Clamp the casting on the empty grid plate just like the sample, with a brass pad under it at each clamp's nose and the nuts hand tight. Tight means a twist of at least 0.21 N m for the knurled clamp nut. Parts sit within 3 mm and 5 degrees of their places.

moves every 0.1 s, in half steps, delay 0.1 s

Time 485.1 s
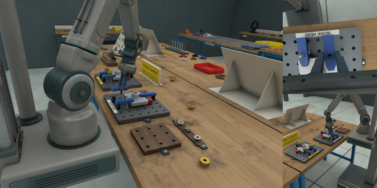C523 R479593485477597490463500593026e481474428

R500516500
R500524500
R502532499
R502528499
R500520500
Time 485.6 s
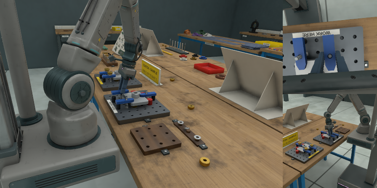C523 R479598484476597490463500593026e483476431

R500510500
hold
hold
R500500500500500500510
R500500500500500500508
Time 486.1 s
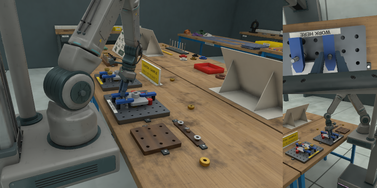C523 R479601484476597490463500593026e484478433

hold
hold
R500494500
R500482500
R500464500
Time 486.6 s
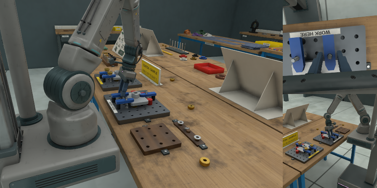C523 R479600485476597490463500593034e484477433

R501450497
R506454494500502500500
R513474490502506499500
R533492477501518497500
R560500456500532493500
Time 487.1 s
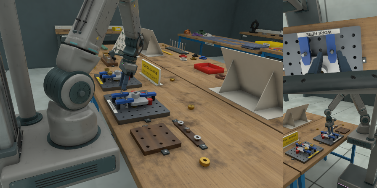C523 R481591483477597492466500594034e481473427

R584500438501544490503
R601500426501552490500
R609500421500556488500
R611500420499558487500
R608498419497558488500
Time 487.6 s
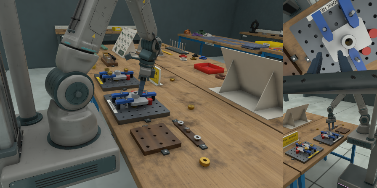C523 R506591465484599501509500600037e481469416

R608498419496558489500
R611506420494556490500e515504489
R611514420494556490500e525510499
R602530428494552490500
R588548436492546491500
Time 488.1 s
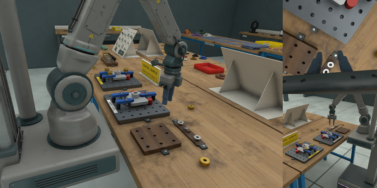C523 R534593444495600503558500581037e485469410

R564552452494534494500
R538538474495520496500
R516520488498510497500
R505508497
hold
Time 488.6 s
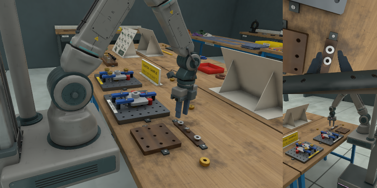C523 R546602436500600500575500566037e495475413

hold
hold
R498514501
R498530501500498500500
R498536501
R501532502
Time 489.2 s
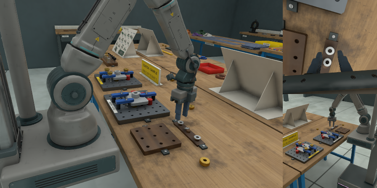C523 R546606436500600500575500567037e497476414

R498524501
R500516500
hold
R500502500500500500463
hold
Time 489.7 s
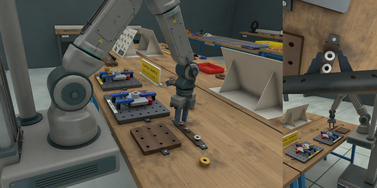C523 R546611436500600500574500567037e501479416

hold
hold
hold
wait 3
R500498500
R500488500
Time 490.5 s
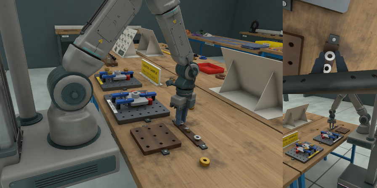C523 R546611436500600500574500567024e501479416

R498472501
R495444503
R484420509
R460418527
R435434547
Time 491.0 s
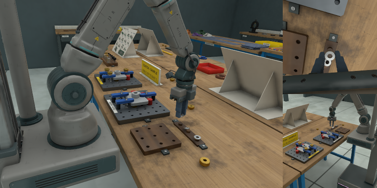C523 R544598437500600500574500567024e490471412

R411462565
R396484576
R390498582
R388502583
R386500582
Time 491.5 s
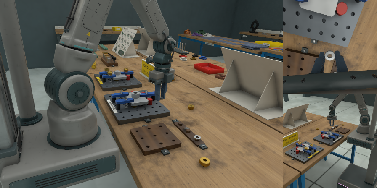C523 R522591454500600500574500567024e477467414

R386500582
R387500581e460502535
R389500580
R401500573
R419500560
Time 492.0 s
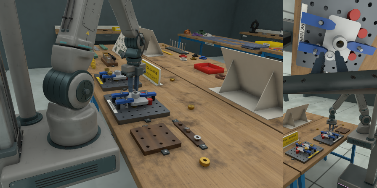C523 R489591477501600500574500567024e465467423

R447500540
R471500521
hold
R498498501
hold
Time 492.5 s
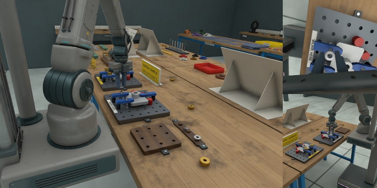C523 R479591485500600500574500567024e463468426

hold
R503510501
R503520501
R503520501
R500514500
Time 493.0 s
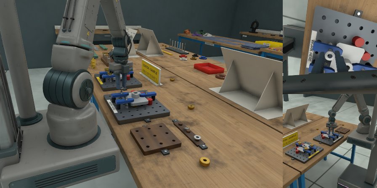C523 R479593485500600500574500567024e464469428

R500520500
R500526500
R500524500
R501516497
R502508499
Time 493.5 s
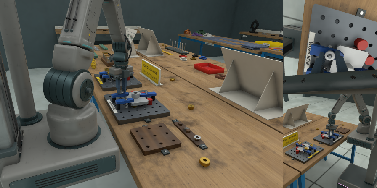C523 R479599485500600500574500567024e465471431

hold
R500502500
hold
R500500500
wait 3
R500500500500500500510
hold
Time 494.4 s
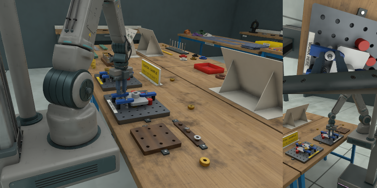C523 R479599485500600500574500567024e465471432

hold
R500490500
R500478500
R502460499
R504450495
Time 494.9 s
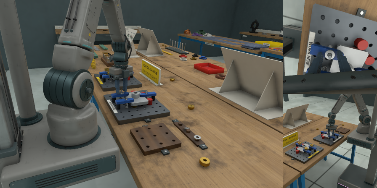C523 R479597485500600500574500567034e465470430

R518460483
R537482465500502500500
R563498441500504500500
R583500420500506500503
R596500406500506500500
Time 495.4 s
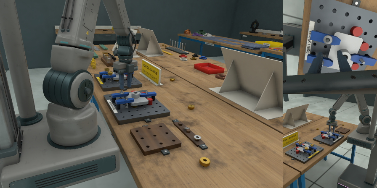C523 R487590478500600500575500566034e465466421

R601500403500506500500
R601500403500506500500
R601500403500508500500
R601500403500508500500
R601500403497506499500
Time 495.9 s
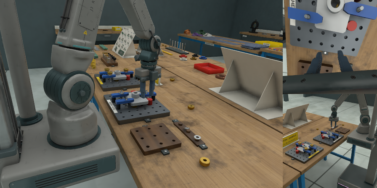C523 R513590453500600501579500561037e472465411

R601500403499506498500
R601500403499506498500
R603508402500506500500e553516488
R601520403500506500500
R593542412499506498500
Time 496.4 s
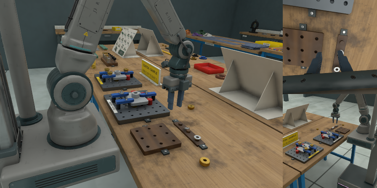C523 R540590427499600500582500557037e484467405

R578558423499506498500
R555554448
R530536471499502498500
R511516491499502498500
hold
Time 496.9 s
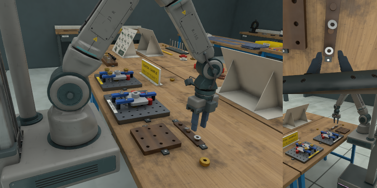C523 R557602410499600500584500553037e501475403

hold
R500500500
hold
R499512498
R496526498
R495534496
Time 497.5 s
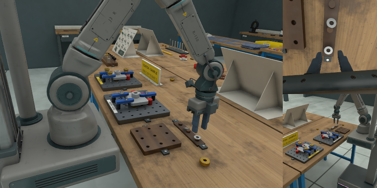C523 R558603409500600500585500553037e502476403

R495534496
R498526497
R499516498
R500508500
R500502500500500500463
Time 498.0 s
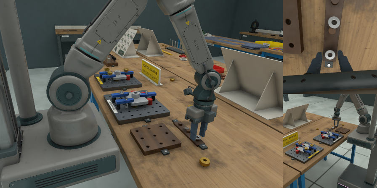C523 R557611408500600500585500553037e507479404

R500500500
hold
hold
hold
R500492500
R500480500
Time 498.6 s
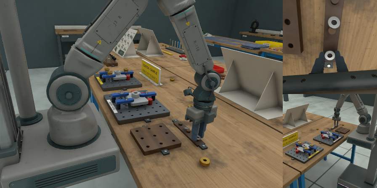C523 R557611409500600500585500553024e507480404

R497454502
R492428507
R472418520
R451426540
R426452561
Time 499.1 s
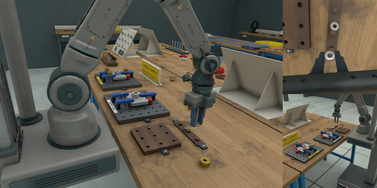C523 R553596411500600500585500553024e497473402

R409478575
R401494580
R398498584
R396500585
R396500585
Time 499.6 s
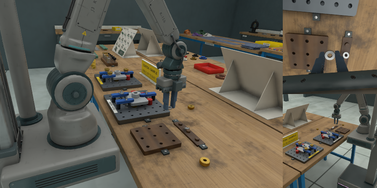C523 R529591432500600500585500553024e479465405

R397500582
R397500582
R398500584e463498524
R400500583e468500528
R409500575
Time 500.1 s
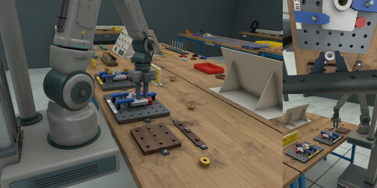C523 R502591454501600500585500553024e468463410

R423500563
R448500542
R473500522
R492498509
hold
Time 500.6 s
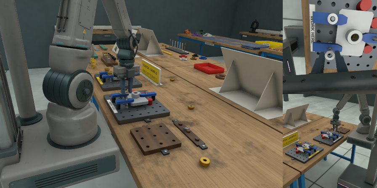C523 R487591466500600500585500553024e463464415

hold
R500500500
hold
R500508500
R502518499
R502520499
R500516500
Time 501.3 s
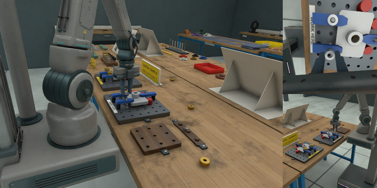C523 R487593466500600500585500553024e464464416

R500518500
R500526500
R500526500
R500518500
R499508498
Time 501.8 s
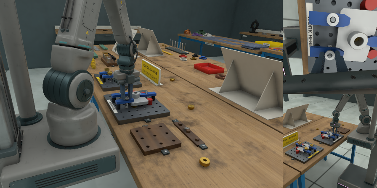C523 R487599466500600500585500553024e466467421

hold
hold
R499502498500500500510
hold
R499502498
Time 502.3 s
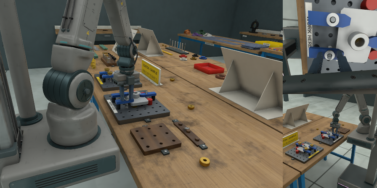C523 R487599466500600500585500553034e467467422

hold
R499498498
R499486498
R500472500
R502462499
R509464495
R524478486496504498500
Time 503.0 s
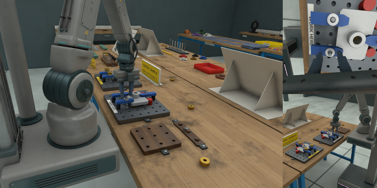C523 R487594466500600500585500553034e465465418

R548494475491510496500
R577500458484514493500
R600502445481518490503
R612500438478520490500
R617500435475522489500
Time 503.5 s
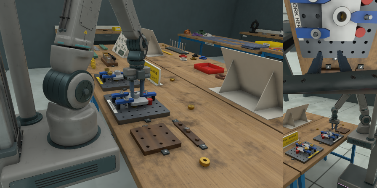C523 R502592458504599490589500545037e468465417

R620500436475522489500e537522536
R620504436476522491500
R617512435474520492500
R612526438475520493500
R598544446478518494500
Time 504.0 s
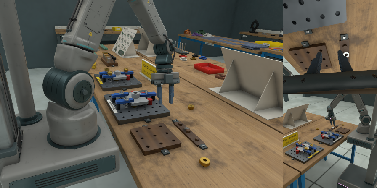C523 R533593441508594467596501526037e479472426

R576550459484512496500
R546540476491506496500
R522524490495504496500
R507510496
hold
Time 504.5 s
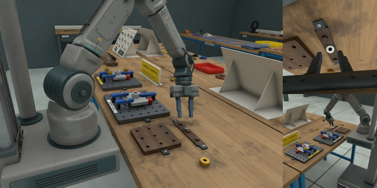C523 R550602431507589455599500516037e492483435

hold
R501514490
R502532480500502500500
R502538476
R501534478501502502500
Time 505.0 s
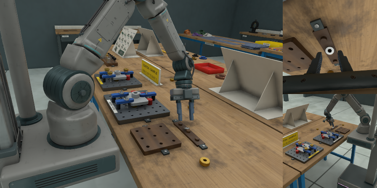C523 R550606429507589455599500515037e494485436

R500524484
R501516490
R502508496
R502502499500500500463
R500500500
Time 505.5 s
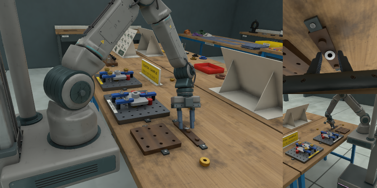C523 R551612426506589455599501514037e498488437

hold
hold
R500498500
R500490500
R500474500
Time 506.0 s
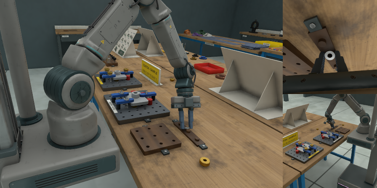C523 R551612426506589455599501514024e498488437

R500446500
R498424504502500499500
R487418517504500500500
R474426538507502500500
R455452567513504502500
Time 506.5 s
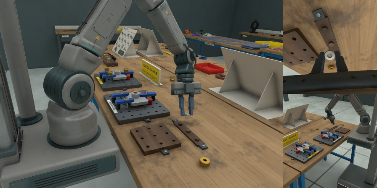C523 R549595428506590457599500514024e491479430

R441478589520506502500
R431494604524506505500e467488503
R428500611525506504500
R427500613525506504500
R426500612527506503500
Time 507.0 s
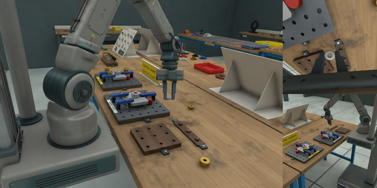C523 R532591454503597474600500509024e481474428

R426500612527506503500
R428500611524506502500
R437498599522504501500
R449500580519504501500
R467500551514504501500
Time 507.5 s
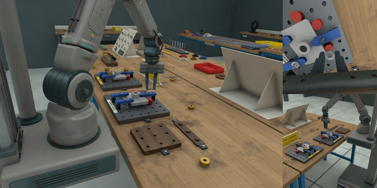C523 R514591481500600495600500505024e475473431

R481500527
R493500508503500501500
hold
hold
hold
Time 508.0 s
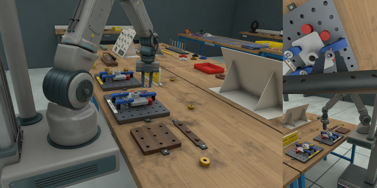C523 R511591487500600500600500504024e474473432

R502510499499500503500
R503520498499500505500
R504520500499500505500
R503516501
R500520500
R499526498
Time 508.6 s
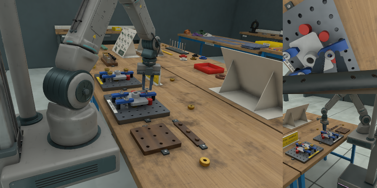C523 R511595487497600499600503504024e477475434

R500524500
R500518500
hold
hold
R501502497500500500510
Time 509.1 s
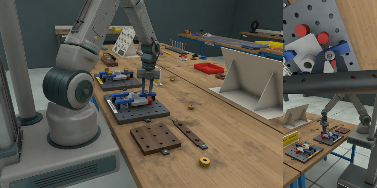C523 R511599487497600499600503504024e478477436

hold
hold
hold
hold
R502492499
R502478499
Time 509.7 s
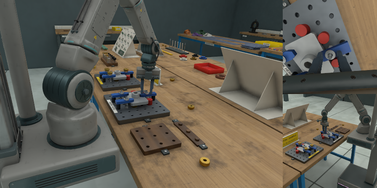C523 R511599486497600500600503504034e478477436

R502458499
R504450500
R521462497500494500500e493492488
R543484494500488500510
R575496489500480500500
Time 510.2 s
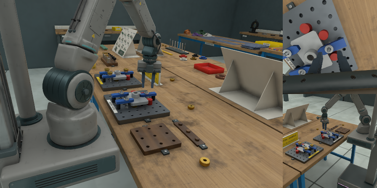C523 R513590486497600500600503505034e476474432

R604500484499472498500
R624500482501468497500
R629502484501466497500
R632514482501464497500
R630530481502466496500
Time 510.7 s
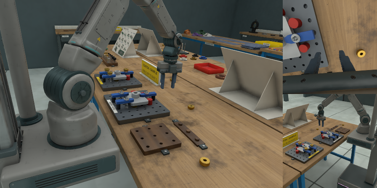C523 R540590483498600499595502530044e490480432

R615548483503470498500
R593556486501476497500
R561546493501484497500
R530528499
R509510499502498499500
